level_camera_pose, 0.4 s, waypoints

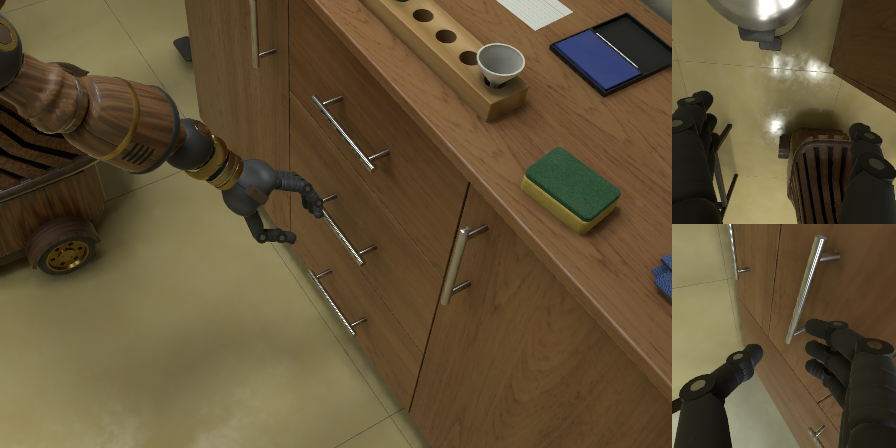R -19 1046 805, 71 71 -4, 57 -54 62, 41, tips 0 -30 145, 23 29 146, 0 29 146, -23 29 146. L -372 955 1640, 0 100 0, 52 0 -85, 126, tips 0 76 145, 23 -74 147, 0 -74 147, -23 -74 147. Camera 1186, 3 79 61, 100 -4 0
R495761451571571496557446562041t500500500i500500500m500500500r500500500 L407739660500600500552500415126t500500500i500500500m500500500r500500500

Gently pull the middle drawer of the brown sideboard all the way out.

R496762448571571498558444558042
